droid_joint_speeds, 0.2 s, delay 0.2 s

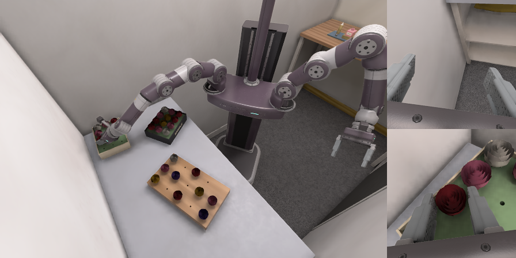R joints 34 66 18 41 -73 35 -80, 556 -664 77, 17 -77 -61, -98 -22 0, 44. L joints 77 30 -4 130 77 50 3, 304 483 176, 75 -8 -65, -40 -85 -35, 94. Torso joints 671. Base. Camera 929 93 904, -57 -29 -77, -39 92 -5

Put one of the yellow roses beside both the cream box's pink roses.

[-0.17, -0.59, 0.31, 0.39, -0.15, 0.03, 0.25, 0.53, 0.00, 0.00, 0.00, 0.00, 0.00, 0.00, 0.00, 0.00, 0.000, 0.000, 0.000, 0.00]
